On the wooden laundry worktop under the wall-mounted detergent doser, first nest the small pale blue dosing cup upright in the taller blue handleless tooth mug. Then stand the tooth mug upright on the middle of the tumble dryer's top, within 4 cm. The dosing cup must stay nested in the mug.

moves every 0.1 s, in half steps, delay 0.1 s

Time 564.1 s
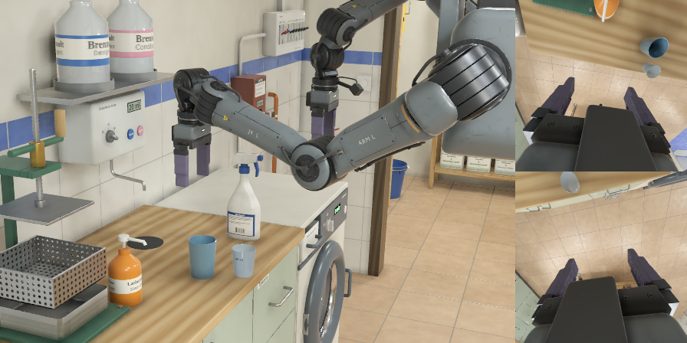C515 R545601706500600500537500593094e607497730 L466612645500600500537500593094e533587592

hold
B500500503
B501501511
B502502522
B504504533
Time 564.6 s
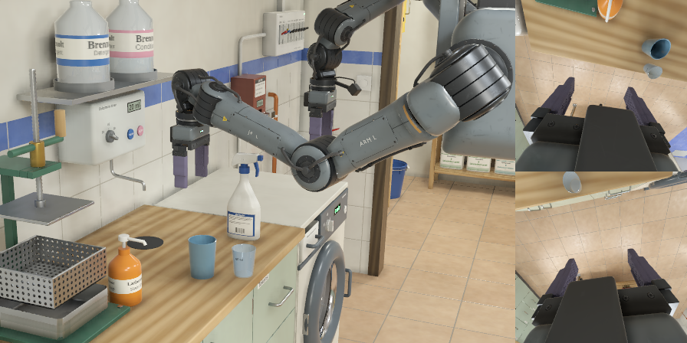C515 R542601704500600500535500594094e605497730 L465612642500600500535500594094e533587591

B505505544
B505506553
B505506560
B506507566
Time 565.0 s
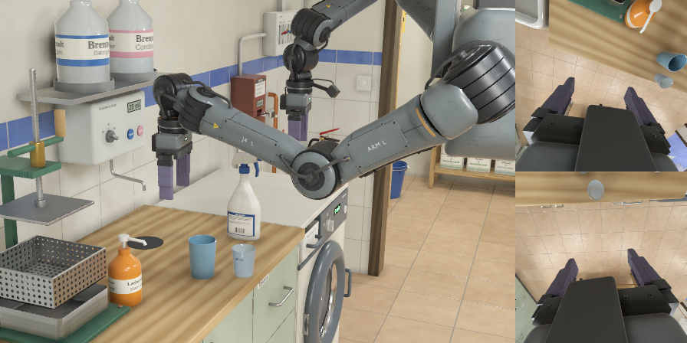C515 R525601690500600500521500598094e586497725 L458612617500600500521500598094e533587578

B507508571
B507508575
B507508577
B507508576
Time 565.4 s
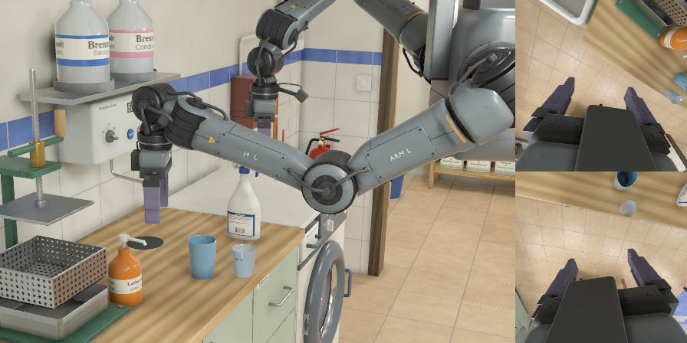C515 R504601665500600500499500600094e556497713 L454612578500600500499500600094e536587558

B507508575
B507508572
B506507567
B505507561
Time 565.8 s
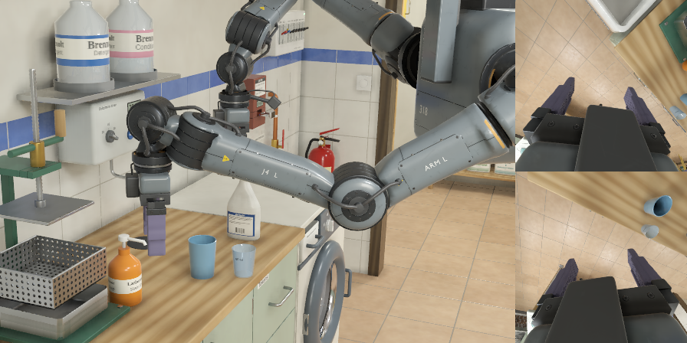C515 R488601634500600500476500597094e528497693 L459612539500600500476500597094e544587537

B505506553
B505505545
B503503535
B502502524
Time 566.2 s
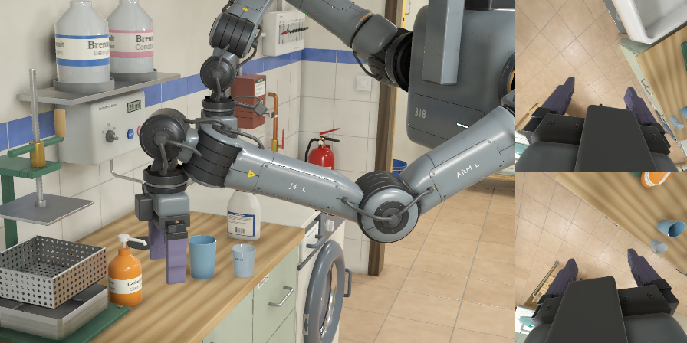C515 R481601612500600500461500592094e510497674 L468612513500600500461500592094e552587523

B501501513
hold
hold
hold
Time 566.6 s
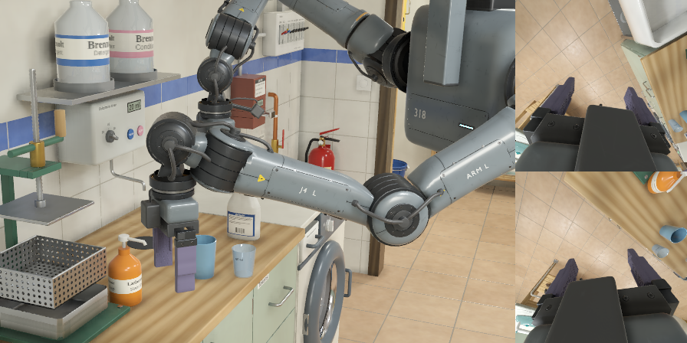C515 R481601607500600500458500591094e506497668 L471612508500600500458500591094e555587520

hold
hold
R504512518500508500496
R507524538500518500488
R509534555500524500500
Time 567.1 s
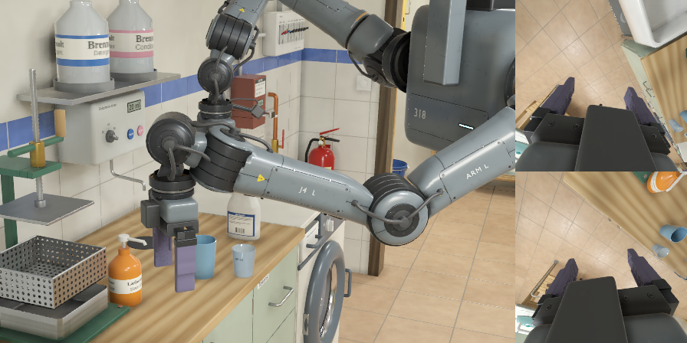C515 R481602609500600500461500592094e507498670 L470612508500600500458500591094e555587520

R509542567500530500481
R512548575500534500500
R512548578500534500492
R512548578500534500500
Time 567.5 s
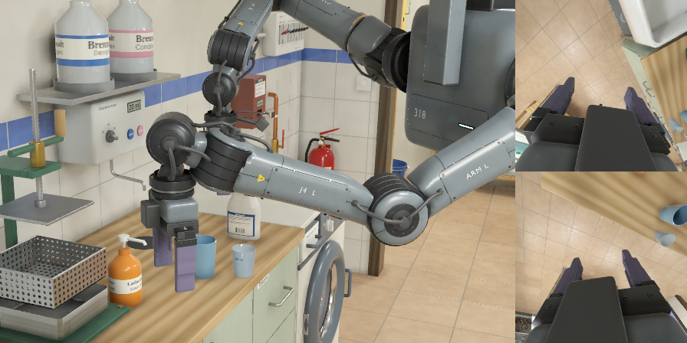C515 R483611623500600500482500598075e509505682 L470612508500600500458500591094e555587520

R512548578500534500492
R513548577500534500500
R512548578501536501493
R510548576501536501500
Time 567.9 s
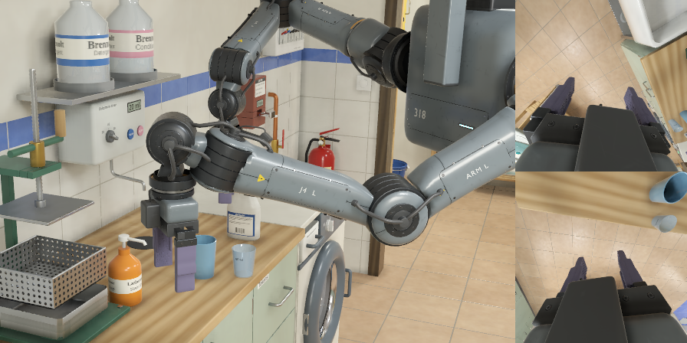C515 R486622640500600499508501600059e516516697 L470612508500600500458500591094e555587520

R512548578500534500492
R511546574500532500500e566606564
R509544567500530500492e570630552
R511544568503532500500e575626536
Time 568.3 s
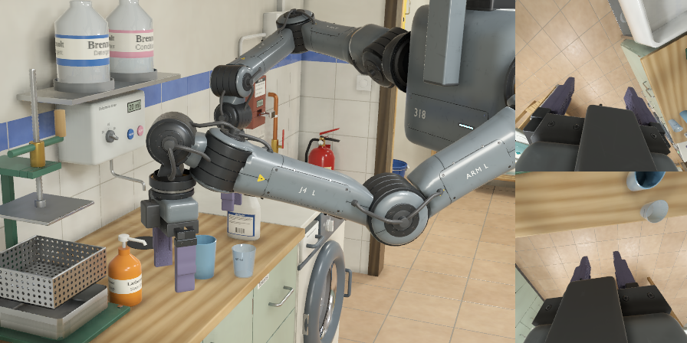C515 R488633657500600499534501594044e528535712 L470612508500600500458500591094e555587520

R513548577503534500492e573586526
R512548581503534500500e566544522
R512548584503536500493e559528518
R510548579501536501500e556530512
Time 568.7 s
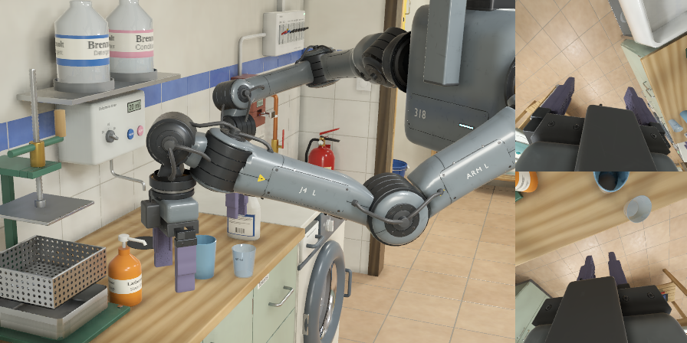C515 R491643673500600500557500582028e544556718 L471612508500600500458500591094e555587520

R512548578500534500492
R510548576500534500500
R510548576501536501496
R509554567501530501500
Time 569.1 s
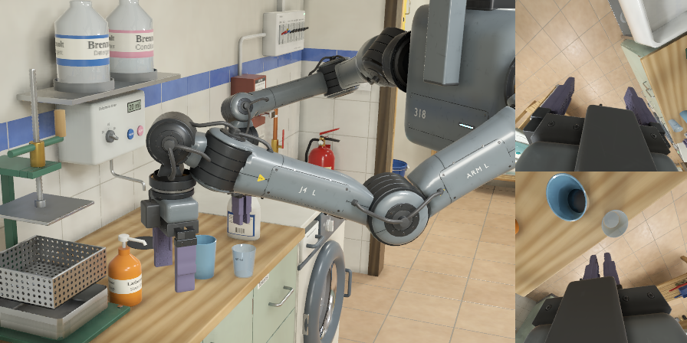C515 R494654691501600500577500564013e556563720 L470612508500600500458500591094e555587520

R508562551500522500500
R504554530500514500500
R501542513501506501500e494506497
R499526504
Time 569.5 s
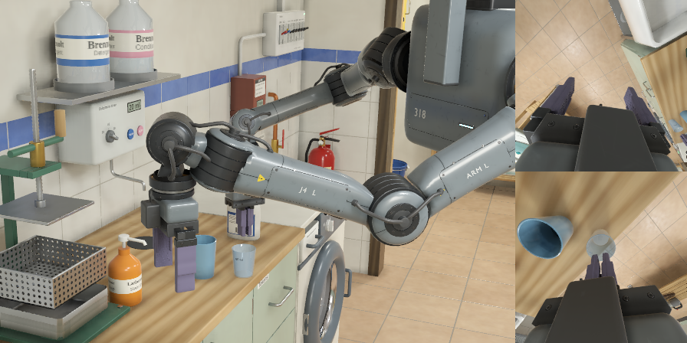C515 R496666702501600500587500549008e560567719 L471612508500600500458500591094e555587520

R499512501
hold
hold
R501520499
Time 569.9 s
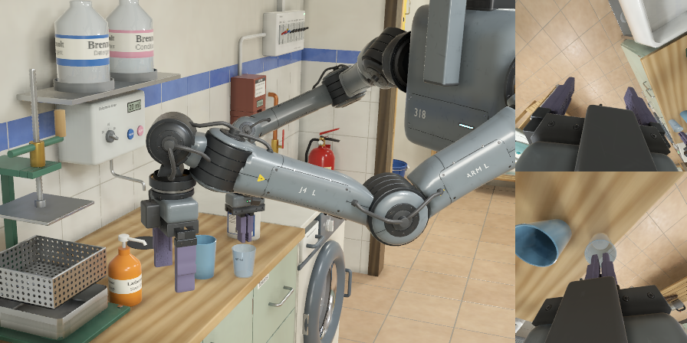C515 R495670703500600500588500548008e559568719 L470612508500600500458500591094e555587520

R500540497
R500552497
R499554499
R500546497
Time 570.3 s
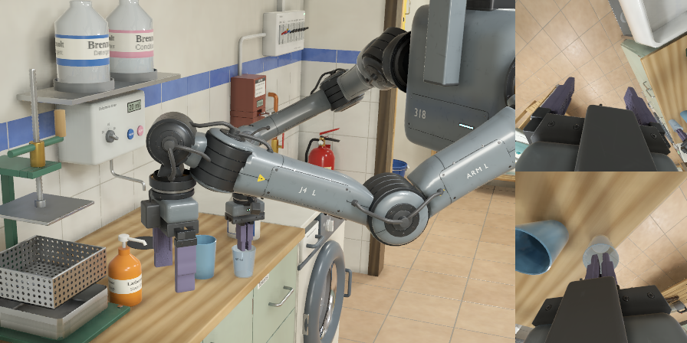C515 R495678703500600500587500548008e557571718 L470612508500600500458500591094e555587520

R500534497499500501534
R500518500
R500506500
R497500500
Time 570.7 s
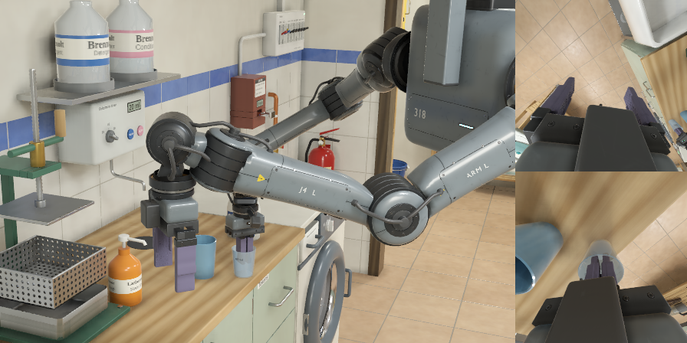C515 R496685702500600500587500548008e556575715 L471612508500600500458500591094e555587520

hold
hold
hold
R500500500
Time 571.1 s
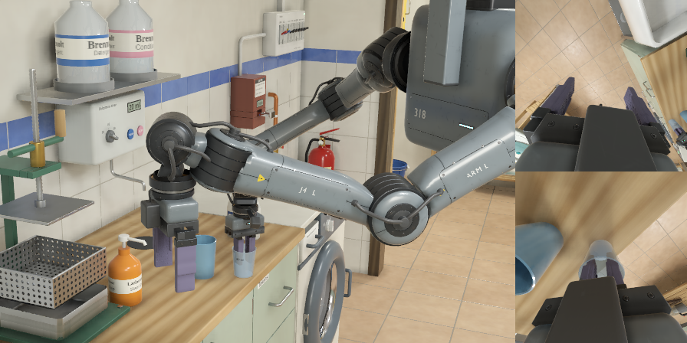C515 R495686702500600500587500548022e556576715 L471612508500600500458500591094e555587520

hold
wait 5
R500478500
R500452500
R499428501
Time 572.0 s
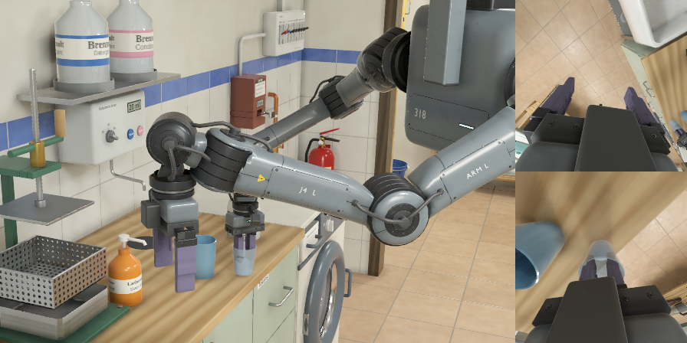C515 R495682702499600500587501548022e557574716 L471612508500600500458500591094e555587520

R497416500
R483412500
R465414498500498497500
R436434495500496497500
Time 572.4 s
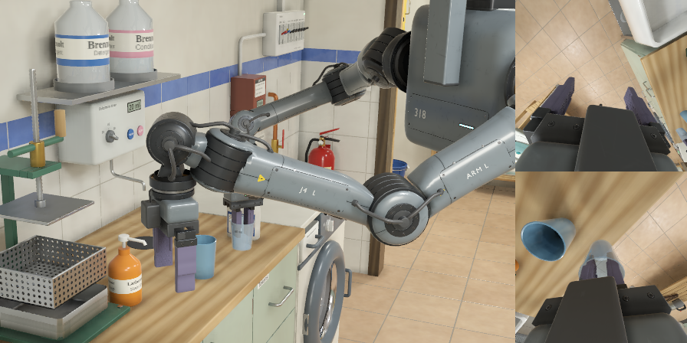C515 R493664702499600500587501549022e559566720 L471612508500600500458500591094e555587520

R419460492499494499500e422472486
R431482495500494500500
R452496497500496500500
R463502497500496500500
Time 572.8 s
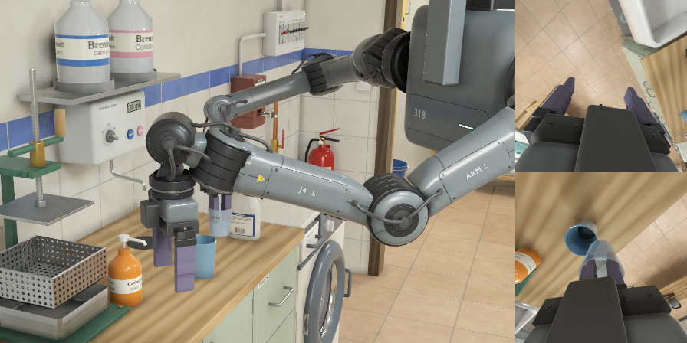C515 R478656701500600500585500552022e545560717 L470612508500600500458500591094e555587520

R463500497e455476485
R465500501500498500500e468498484
R467500501
R479504496500498500500
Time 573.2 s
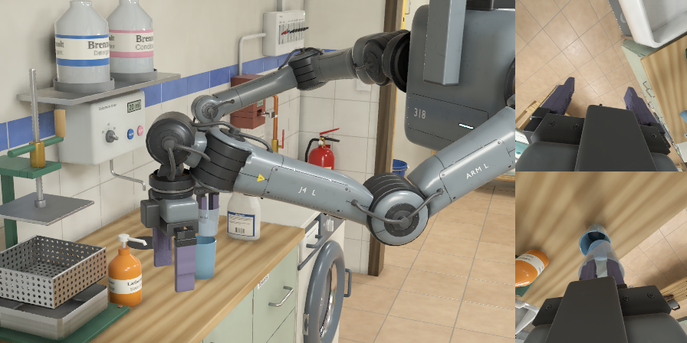C515 R470656701501600500584500554023e536556714 L470612508500600500458500591094e555587520

R489502497
hold
hold
hold
hold
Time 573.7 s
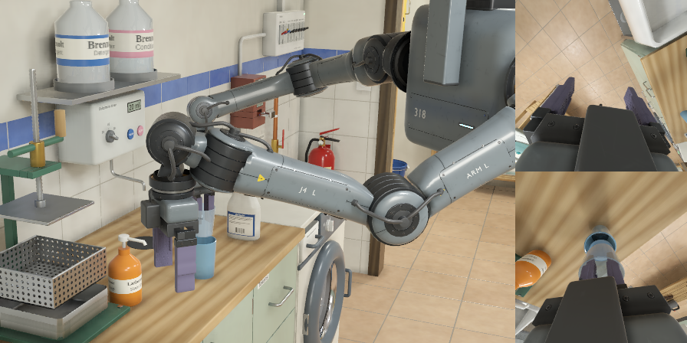C515 R468656701500600500584500554023e534560712 L470612508500600500458500591094e555587520

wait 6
R500520500
R500542500
R500558497
R499566499
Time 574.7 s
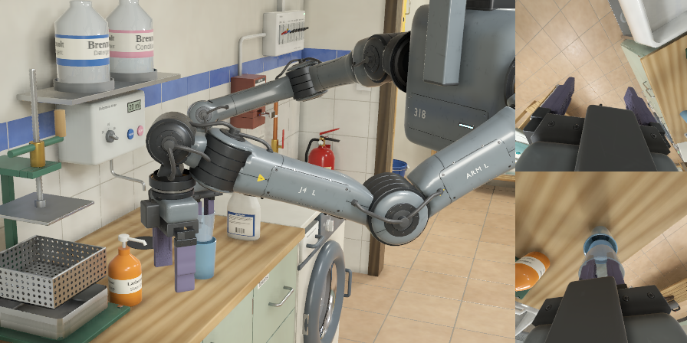C515 R468661701501600500584500554023e534564711 L470612508500600500458500591094e555587520

R500568500
R500562500501500501500
R499548501
R500534500
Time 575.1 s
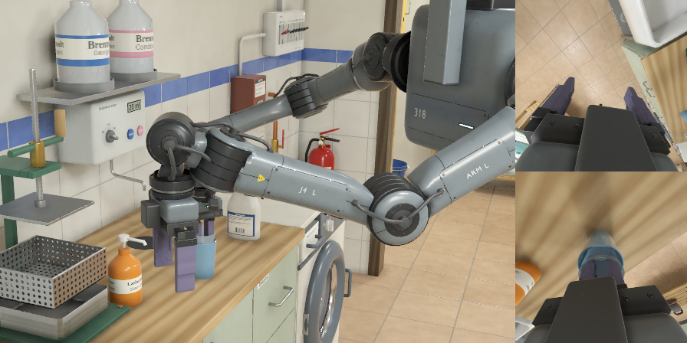C515 R468675700500600500584500554023e533574706 L471612508500600500458500591094e555587520

R500518500
hold
hold
hold
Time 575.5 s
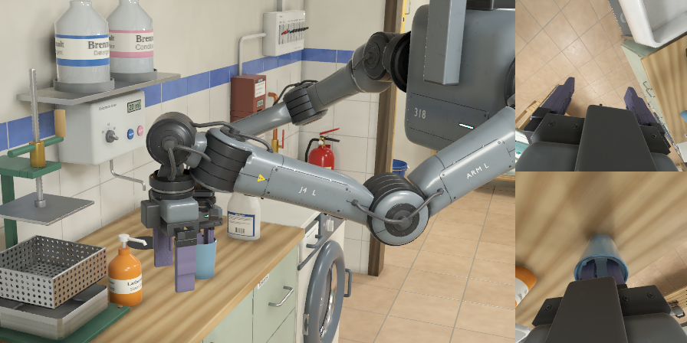C515 R468680700500600500584500554023e533577704 L470612508500600500458500591094e555587520

hold
hold
hold
R500504500
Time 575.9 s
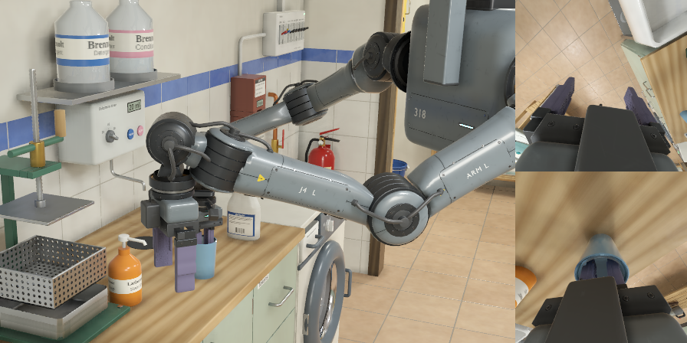C515 R468680700500600500584500554023e533577704 L470612508500600500458500591094e555587520

R500508500
R500510500
R500510500
R500510500
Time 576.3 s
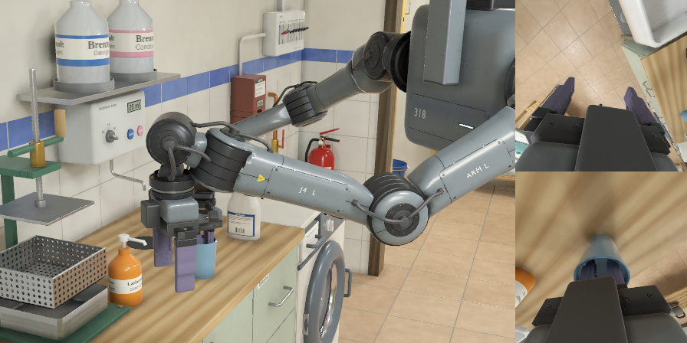C515 R468682700500600500584500554023e533578704 L470612508500600500458500591094e555587520

R500510500
R501510499
R501510499
R500510500
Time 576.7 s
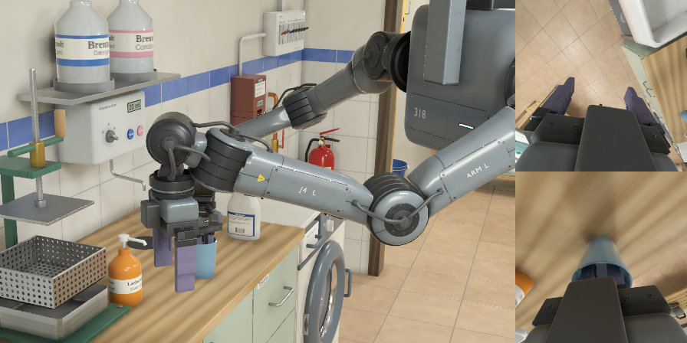C515 R468684700500600500584500554023e532579703 L470612508500600500458500591094e555587520

R500508500
R500508500
hold
R501500499500500500490
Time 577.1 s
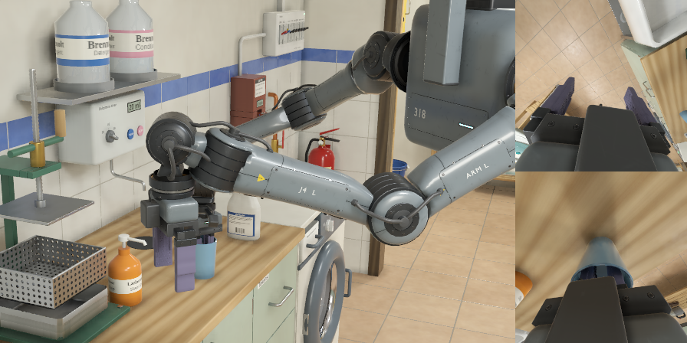C515 R468685701500600499584500554023e532580702 L470612508500600500458500591094e555587520

hold
hold
hold
hold
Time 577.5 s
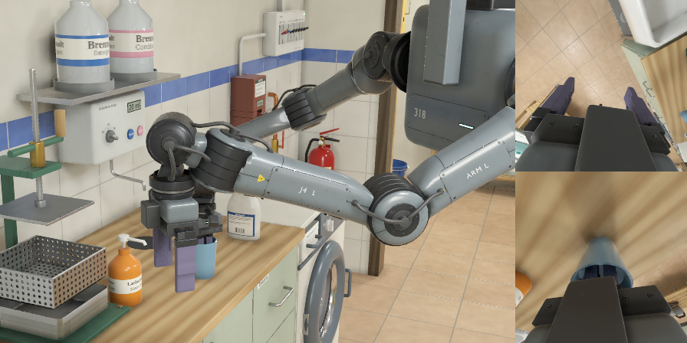C515 R468685700500600499584500554013e532580702 L471612508500600500458500591094e555587520

hold
R500476500
R500450500500500500504
R499428504503500503500
R499422501507500504528
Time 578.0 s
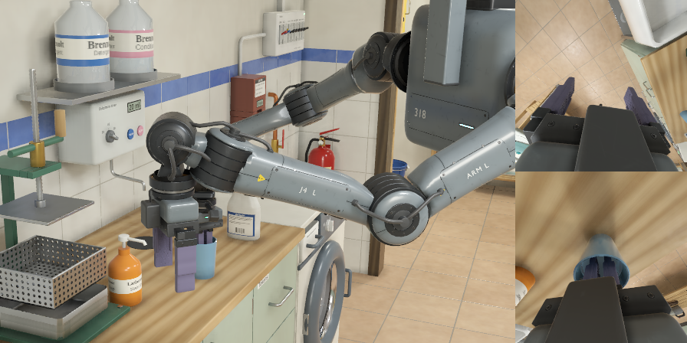C515 R468679700500600500584500554013e533577705 L471612508500600500458500591094e555587520

R499446504517500509500
R497478506524500516540
R499492504527500519540
R496490504528500517540
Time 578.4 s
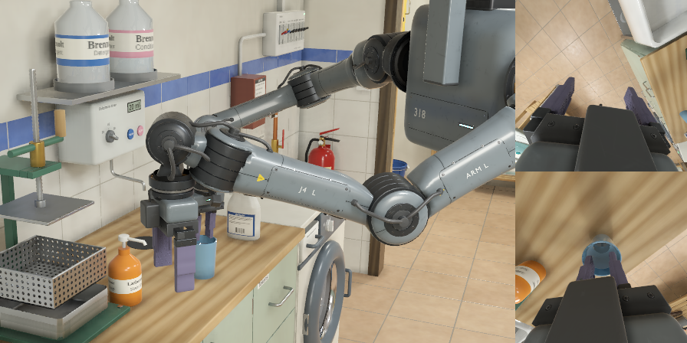C515 R467668701492599512584500555037e536567711 L470612508500600500458500591094e555587520

R494488503525500517534
R496490504524500516528
R499494504517500512500
R499496501510500507500
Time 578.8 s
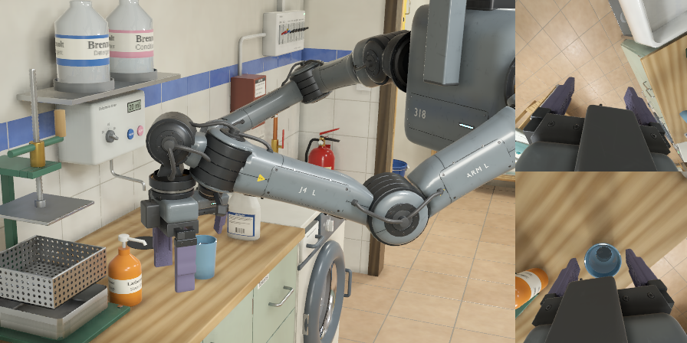C515 R467665702480593531584500554093e537564713 L470612508500600500458500591094e555587520

R500498503507500504500
R500500500504500501500
R500500500
hold
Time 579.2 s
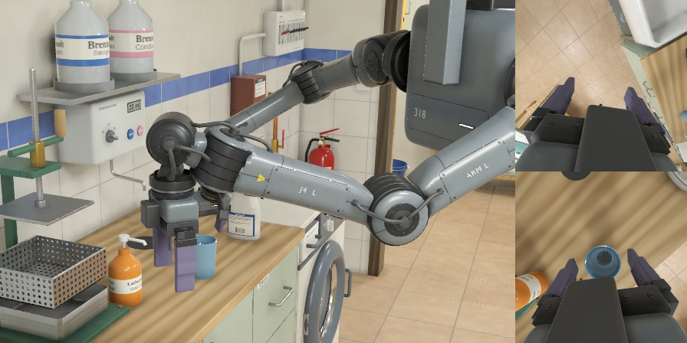C515 R466665703476590536584500554094e538564713 L471612508500600500458500591094e555587520

hold
hold
R500524500
R501546501501498501500
R504550499
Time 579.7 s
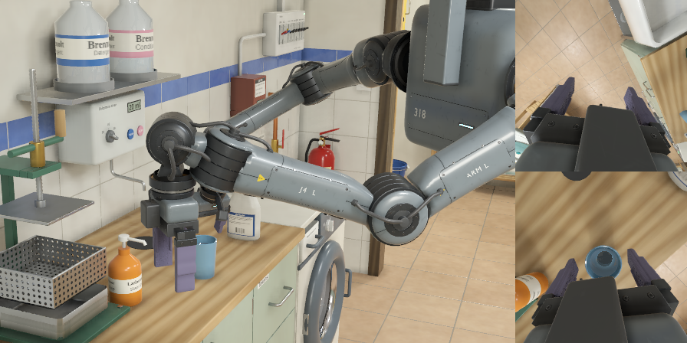C515 R466667703477590537584500554094e538566712 L470612508500600500458500591094e555587520

R500540500499500501460
R497524500499500501460
R500508500500500500460
R501500501500500500460
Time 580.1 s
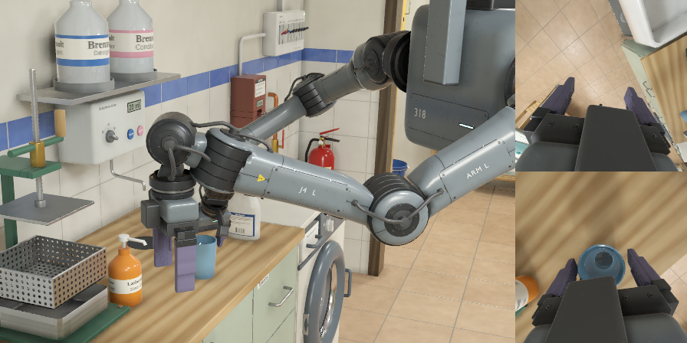C515 R466675703476590536584500555091e539572711 L471612508500600500458500591094e555587520

R500500500500500500460
R500500500500500500490
R500500500500500500490
R500500500500500500490
